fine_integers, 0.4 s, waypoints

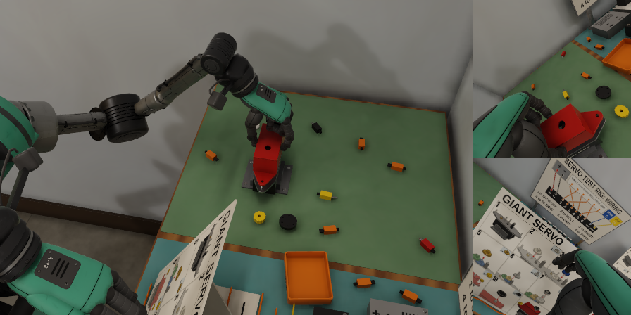R 486 -104 1053, 0 0 -100, 100 0 0, 96, tips 15 -12 123, 21 106 124, 4 106 125, -13 107 122, -28 104 102. L 622 384 905, 0 0 -100, -100 -2 0, 27, tips 15 -17 124, 16 -74 125, 6 -45 62, -10 -42 56, -22 -41 51. Base. Camera 727 -358 1645, -16 67 -72, 98 22 -1
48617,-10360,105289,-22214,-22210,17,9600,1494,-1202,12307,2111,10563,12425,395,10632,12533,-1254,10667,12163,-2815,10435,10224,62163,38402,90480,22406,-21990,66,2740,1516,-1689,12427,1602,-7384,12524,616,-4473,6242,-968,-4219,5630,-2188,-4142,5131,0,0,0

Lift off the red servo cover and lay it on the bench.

48614,-10398,105288,-22212,-22211,5,9600,1492,-1200,12307,2112,10562,12425,393,10631,12533,-1256,10666,12164,-2816,10434,10224,62017,38310,96271,22410,-22099,39,1188,1686,-3943,11934,1819,-5232,11937,617,-4475,6232,-982,-4151,5677,-2131,-4074,5145,-1,-5,-3
